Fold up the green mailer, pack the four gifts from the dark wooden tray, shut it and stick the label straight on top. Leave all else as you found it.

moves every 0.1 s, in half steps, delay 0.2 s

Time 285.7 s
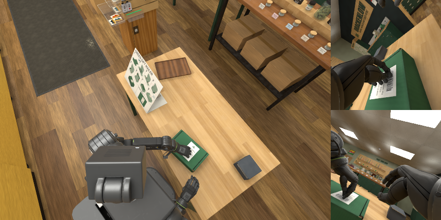C564 R539757268535555576543418539024t513521604i517558605m503557605r489558602l477560592e532718163 L538782308531595505411528535000t513452602i522458602m504462603r489458602l477456592e431741313

hold
hold
Li502498501
hold
hold
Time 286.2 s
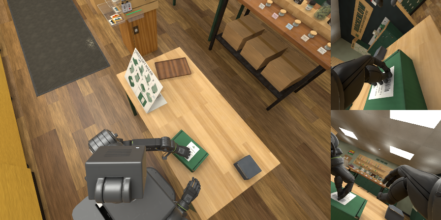C564 R540756267536554576543418538024t513521604i517558605m503557605r489558602l477560592e534715162 L537782307531595505411528535000t513452602i522458602m504462603r489458602l477456592e429742311

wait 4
Li500498501
L498500501i501498501
L498482501t494512503i501497501m499494502r500497501l499497500
L498458501t494519504i502489502m499490501r500489501l499492501
L493436511t494528504i501482502m499481502r500486501l499485501
L482430524t495524503i500482501r500483500l501484500
L464434546t498519500i498489500m500486501r501490499l501489499e467484543
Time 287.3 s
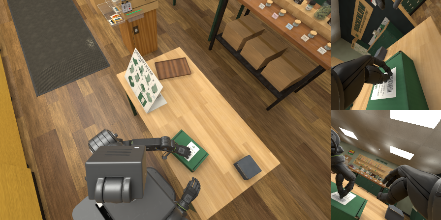C564 R540756267536554576543418538024t513521604i517558605m503557605r489558602l477560592e534715162 L537780307531595505411527535000t513456603i523455603m503460602r489455603l476453592e429742310

L447444568t501509499i497496500m501492500r501494499l501494499e451474561
L436450584t502505499e438462571
L428454593i498501500r500499500e433454575
L426456595t502500500i498501501m500500501e428444574
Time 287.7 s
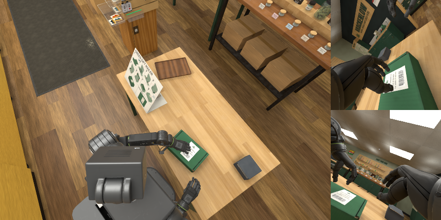C564 R540756267536554576543418538024t513521604i517558605m503557605r489558602l477560592e534715162 L531769314531595505411528535031t509483605i522438605m503440604r490439602l477438592e425740315

L424456596
L424456596
L426456595t501499500i499500500
L441466576
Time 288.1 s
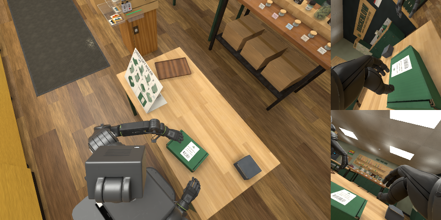C564 R540756267536554576543418538024t513521604i517558605m503557605r489558602l477560592e534715162 L519762329531595505411528535032t511484605i520438606m503439605r490439602l477437592e414732327

L464478546
Lt502499499i499501500
L495496506
hold
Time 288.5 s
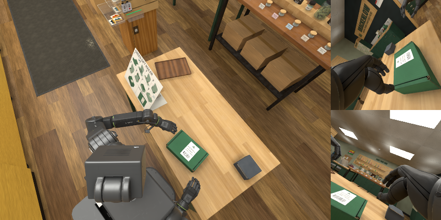C564 R540755267536554576543418538024t513521604i517558605m503557605r489558602l477560592e534715162 L511757341532595505411528535031t511483605i519438605m503439605r490439602l477437592e405722334

hold
hold
hold
hold
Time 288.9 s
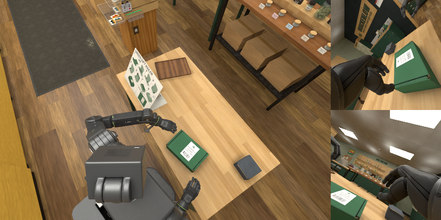C564 R540756267536554576543418538024t513521604i517558605m503557605r489558602l477560592e534715162 L510757341531595505411528535030t513482604i518439605m503439605r490439602l477437592e404722335

hold
hold
hold
hold
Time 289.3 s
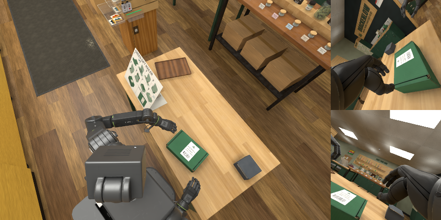C564 R540756267536554576543418538024t513521604i517558605m503557605r489558602l477560592e534715162 L510757341531595505411528535030t513482604i518439605m503439605r490439602l477437592e404722335

hold
hold
hold
hold
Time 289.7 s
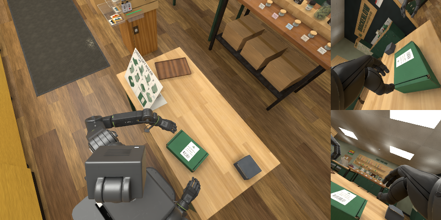C564 R540756267536554576543418538024t513521604i517558605m503557605r489558602l477560592e534715162 L510757341531595505411528535030t513482604i518439605m503439605r490439602l477437592e404722335

done
